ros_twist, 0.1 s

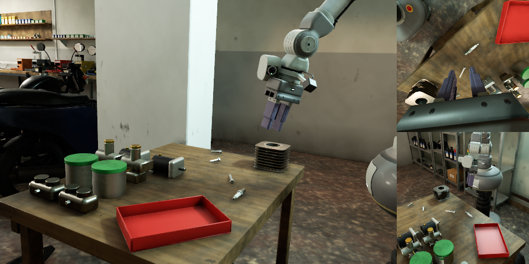R 411 245 205, 23 8 -97, 44 88 18, 31. Camera 155 1111 356, 48 -86 -20, -87 -49 4

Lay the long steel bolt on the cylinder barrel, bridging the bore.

twist: {linear: {x: 0.165, y: -0.040, z: -0.150}, angular: {x: -0.20, y: -0.08, z: -0.65}}
gripper: {position: 0.031}
